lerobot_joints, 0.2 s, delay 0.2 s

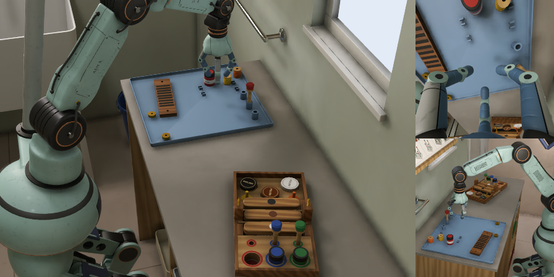R joints -23 22 83 -5 65 73, 484 204 122, 0 -1 -100, 68 -73 1, 48, tips 0 -32 146, 28 16 147, -27 16 146. Torso joints 164. Base. Camera -55 -1416 1189, 24 75 -61, 95 -30 0
{"j1.pos": -23.4, "j2.pos": 22.2, "j3.pos": 82.7, "j4.pos": -5.5, "j5.pos": 65.3, "j6.pos": 72.5, "grip.pos": 34, "thumb_x.pos": 0.0, "thumb_y.pos": -32.0, "thumb_z.pos": 146.1, "index_x.pos": 27.8, "index_y.pos": 15.8, "index_z.pos": 146.6, "middle_x.pos": -27.4, "middle_y.pos": 16.1, "middle_z.pos": 146.1, "t1.pos": 164.3, "forward.pos": 0.0, "left.pos": 0.0, "turn_left.pos": 0.0}

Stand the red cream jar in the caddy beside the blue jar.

{"j1.pos": -31.6, "j2.pos": 31.5, "j3.pos": 69.0, "j4.pos": -6.3, "j5.pos": 69.9, "j6.pos": 80.2, "grip.pos": 34, "thumb_x.pos": 0.0, "thumb_y.pos": -31.4, "thumb_z.pos": 146.1, "index_x.pos": 27.9, "index_y.pos": 15.8, "index_z.pos": 146.5, "middle_x.pos": -27.2, "middle_y.pos": 15.9, "middle_z.pos": 146.0, "t1.pos": 164.3, "forward.pos": 0.0, "left.pos": 0.0, "turn_left.pos": 0.0}
